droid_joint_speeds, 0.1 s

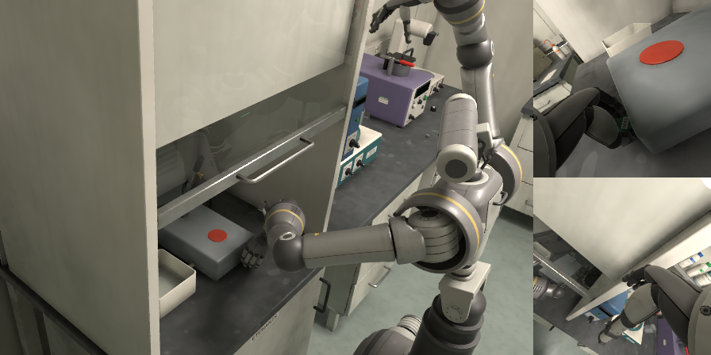R joints 168 15 -81 63 -73 115 -126, 431 -33 736, 0 0 -100, 100 0 0, 81, tips 13 -10 103, 18 89 104, 3 90 105, -11 90 102, -24 88 86. L joints 81 33 -92 90 42 -103 159, 621 211 20, 26 1 -96, 5 -100 0, 24, tips 12 -19 105, 18 -56 106, 3 -56 105, -10 -50 102, -23 -52 92. Torso joints 219. Camera -70 1201 1111, 46 -70 -54, -79 -60 10

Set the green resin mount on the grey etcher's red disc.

[0.03, -0.01, 0.01, -0.03, 0.00, 0.02, -0.01, 0.00, 0.000, 0.000, 0.000, 0.000, 0.000, 0.000, 0.000, 0.000, 0.000, 0.000, 0.000, 0.000, 0.000, 0.000, 0.000, 0.15, 0.08, -0.05, 0.18, 0.12, -0.09, 0.06, 0.89, 0.000, 0.000, 0.000, -0.003, 0.010, -0.005, 0.000, 0.000, 0.000, 0.000, 0.000, 0.000, 0.000, 0.000, 0.000, -0.006]
